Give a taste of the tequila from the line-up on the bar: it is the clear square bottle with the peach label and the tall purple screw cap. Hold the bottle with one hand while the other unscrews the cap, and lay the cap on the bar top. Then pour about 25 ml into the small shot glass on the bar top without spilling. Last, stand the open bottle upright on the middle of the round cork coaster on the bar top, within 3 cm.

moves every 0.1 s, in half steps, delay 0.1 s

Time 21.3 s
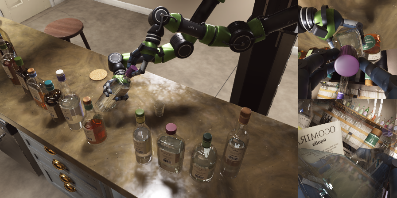C544 R452702460481485403423441525024t500481641i512521643m488522643e534694541 L475677472440580495531518407024t500522644i512480646m488481646e587653492

L504494500528462503500
Rt500520493i500481494 L507496499532456503500i500526489
L506494501538448504500
L507496499546440503500
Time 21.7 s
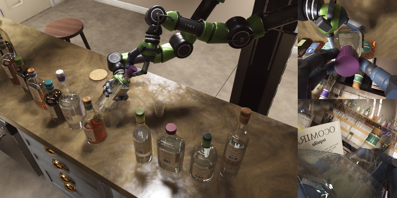C544 R452702460481485403423441524024t500480641i512521643m488522643e533694541 L475677472440580494553534422024t500522644i512480646m488481646e584647491

L507496499554430505500
L507496499561420504500
L509496500567412505500
L509496500572406505500
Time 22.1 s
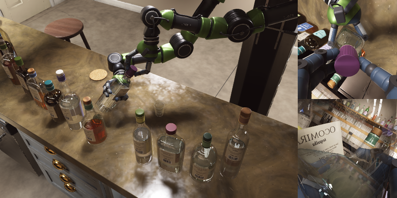C544 R452702460480485403423442525024t500480641i512521643m488522643e534694541 L475677472440580495577556471024t500522644i512480646m488481646e581636486

L510496498575402507500
L512496499575400507500
L512496499577400508500
L511498501577402508500
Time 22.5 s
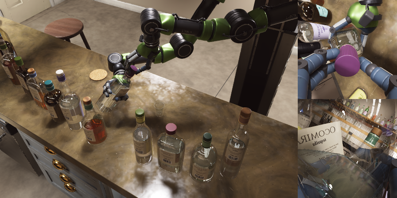C544 R452702459480485403423442525024t500480641i512521643m488522643e534694541 L475677471440579493569556546024t500522644i512480646m488481646e582638479

L510498503578402506500
R504492502502500505500 L508498502578402506500
L509498505577402508500
L509498505577402508500t500471486i500524490m500524490
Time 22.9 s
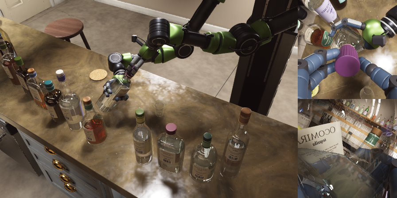C544 R452702460480485403423441525024t500480641i512521643m488522643e534694541 L476677471440580493520523595024t500522644i512480646m488481646e588652475

R504494500 L509498505577402508500t500470486i500525490
L509498505575402507500t500469485i500526489m500525489
L509498505575402507500
L506496505574402509500m500526488
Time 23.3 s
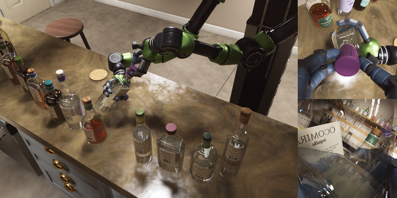C544 R452702460480485403424441525024t500480641i512521643m488522643e534694541 L476677472441580494460477589024t500522644i512480646m488481646e596667477

L506496505576402510500
L506496505571404510500
L504496505563418510500
L504494505548434507500
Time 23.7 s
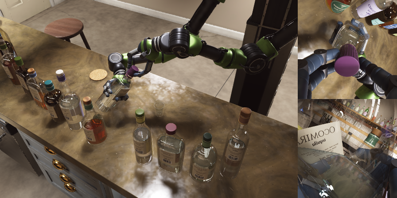C544 R452702460480485403424440525024t500480641i512521642m488522643e534694541 L476677472441580495424446534024t500522644i512480646m488481646e602675482

L505494503529460506500
hold
hold
hold
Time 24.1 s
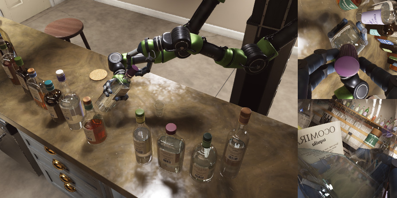C544 R452702460480485403424440525024t500480641i512521642m488522643e534694541 L476677472439579495421440513024t500522644i512480646m488481646e603677483

hold
L506496501t500483494i500514495m500514495
L506496501496504498500t500499500i500501500m500501500
L506496501484520496500t500501500i500499500m500499500
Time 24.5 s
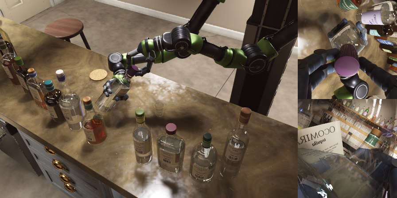C544 R452702460480485403424441525024t500480641i512521642m488522643e534694541 L476677473440580495421441514026t500523645i512480646m488480647e603677484

L504498500469540495500t500502500i500498500m500498500
L505498498451564495500t500503500i500497500m500497500
L504496500437584495500t500508500i500491500m500490500
L504496500428596495500t500512500i500488500m500488500
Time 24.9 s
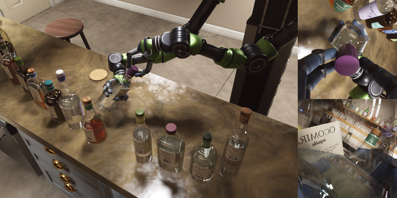C544 R452702460480484403424441525024t500480641i512520642m488522643e534694541 L476677472441580494431453555035t500528645i512475646m488476647e601674480

L504494502427600494500t500507500i500491500
L504496502427600494500
L504496500428600492500
L504496500428600492500m500499500
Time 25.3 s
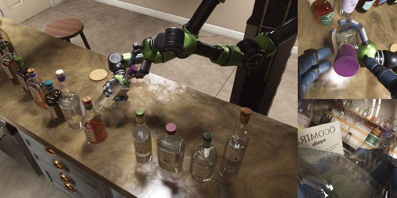C544 R452702459480484403424440525024t500480641i512520642m488522643e534694541 L476677472440580494479492598051t500535645i512466646m488467647e594663476

L506494501426600491500
L505494503426600491500
L505494503426600491500
L507496504426598491500
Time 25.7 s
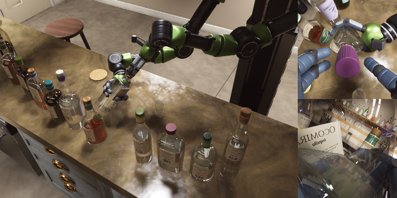C544 R452702459480484403424440525024t500480641i512520642m488522643e534694541 L476677472439579494540537584051t500535645i512466646m488466647e586647476

L507496504426598491500
L507496504426598491500
L506494501426598491500
L508496502425598493500
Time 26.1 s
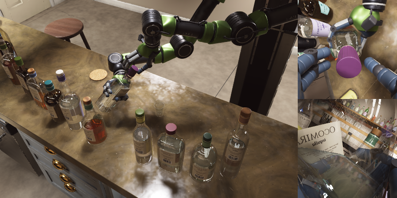C544 R452702460480484403424440525024t500480641i512520642m488522643e534694541 L476677472440580495577560522051t500535645i512466646m488466647e581636481

L508496502425598493500
L507498504425598493500
L505496503424598495500
L506496501424598495500
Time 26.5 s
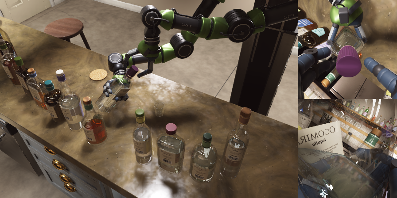C544 R452702460480484403424440525024t500480641i512520642m488522643e534694541 L476677472440580496570549448051t500535645i512466646m488466647e582641488

L506496501426596496500
L506498501435582496500
L506498501448564496500
L506498501469538500500
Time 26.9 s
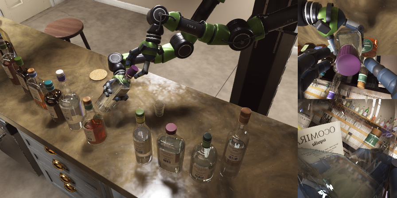C544 R452702460480484403424440525024t500480641i512520642m488522643e534694541 L476677472441580495531517406051t500535645i512466646m488466647e587654492

L504496500486518502500
hold
hold
hold
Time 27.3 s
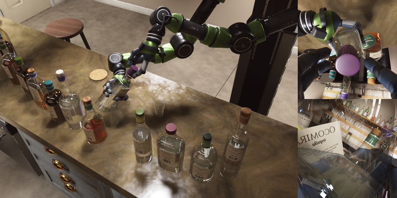C544 R452702460480484403424440525024t500480641i512520642m488522643e534694541 L476676472440580495523511403051t500535645i512466646m488466647e588656492

Lt500496500i500504500m500504500
Lt500488500i500512500m500512500
L505498503502498501500m500512500
Lt500489500i500512500m500512500
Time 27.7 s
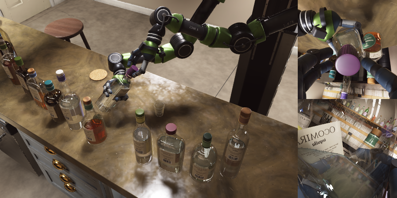C544 R452702460480484403424440525024t500480641i512520642m488522643e534694541 L476677472440580495523511403034t500526645i512475646m488475647e588656492

L506496501502498501500t500498499i500501499m500502499
L506496501504494500500t500489496i500508497m500508497
L506496501515478501500t500476489i500517493m500516493
L505496503530458502500t500470484i500524490m500523490
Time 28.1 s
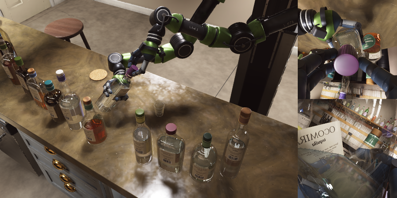C544 R452702460480484403424441525024t500480641i512520642m488522643e534694541 L476677472440580495528515405026t500522644i512478646m488480646e588655492

L505496503551434506500t500472486m500522491
L504494500566414507500t500471486i500526490m500524490
L507494499573402506500
L507494499576398505500
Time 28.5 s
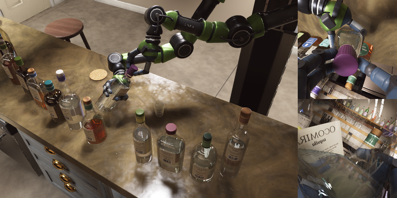C544 R452702460481484403423441525024t500480641i512521642m488522643e534694541 L476677472439579495566546440024t500521643i512478645m488480645e583643489

L509494500578398506500
L508494502578398506500
L509494500578398506500
L508494502580398507500
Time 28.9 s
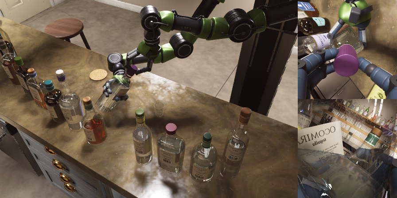C544 R452702459481485403423442525024t500480641i512521642m488522643e533694541 L476677472440579494578561516024t500521644i512479645m488480645e581636482

L508494502580398507500
L508496502580398507500
L508496502580398507500
L508496502580398507500
